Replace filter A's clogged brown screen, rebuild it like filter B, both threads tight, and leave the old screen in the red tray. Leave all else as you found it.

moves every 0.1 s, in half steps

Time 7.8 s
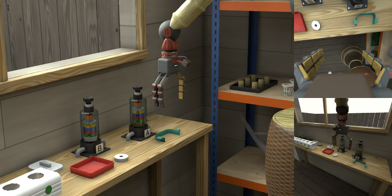C514 R521616695501600500564500577132e599479672

R502496501
B501501503
B503505513
B506511526
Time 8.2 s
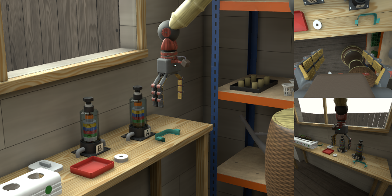C514 R519616692501600499562500578132e598479671

R501498496 B509517539
B511523551
B513527562
B514531571
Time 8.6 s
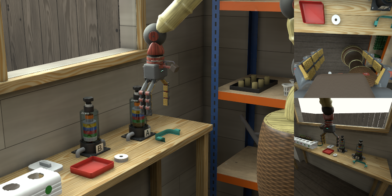C514 R504616666501600500550500587132e587479659

B516534577
B517536581
B517536583
B516536582
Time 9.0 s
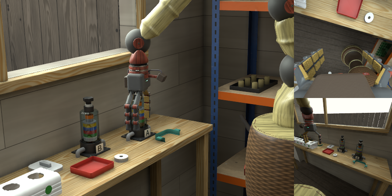C514 R491616624501600500529500596132e574479636

B516535579
B515532573
B514528566
B512524556
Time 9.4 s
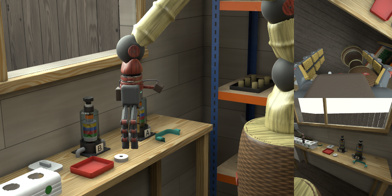C514 R488616586501600501510499600132e566479613

B510520545
B507514532
R502496503 B504508519
hold
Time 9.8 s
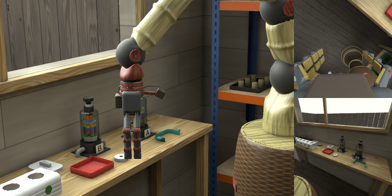C514 R488616570501600501501499600132e564479602

hold
hold
hold
hold
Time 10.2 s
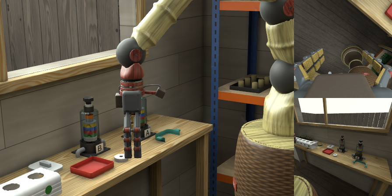C514 R488616571501600500502500600132e564479601

hold
hold
hold
R503492528500502500460
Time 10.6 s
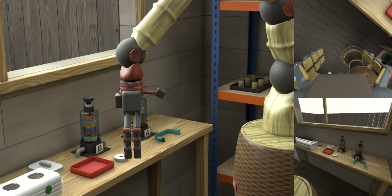C514 R488616571501600500502500600132e564479601

R502490557500506500460
R501484593500518500460
R501482617500534500500
R501478633500556500500
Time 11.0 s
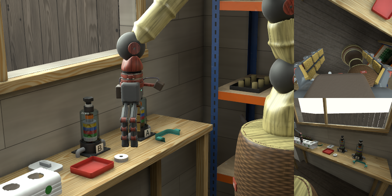C514 R488613590501600499518501598129e566476609

R503478639502572499500
R501476640503582501460
R501478640503586501460
R501476640502588499460
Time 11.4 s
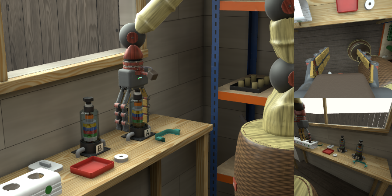C514 R488609617500600498569501573096e570474619

R502476642502588499463
R501476643503588501500
R502478642503588501500
R501478640502588499500
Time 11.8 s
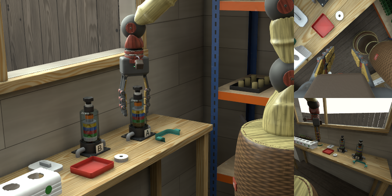C514 R488605645500600498598500520064e572473629

R501478640502588499500
R499476641503590498500
R499476641504590500500
R501476640503588501500
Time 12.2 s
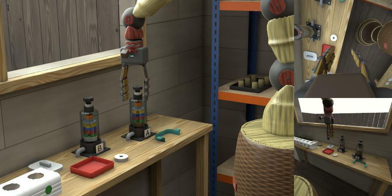C514 R487601673500600499591499460064e570475639

R501478640503588501500
R501476640502588499500
R499476641502590499500
R500476638503590501500
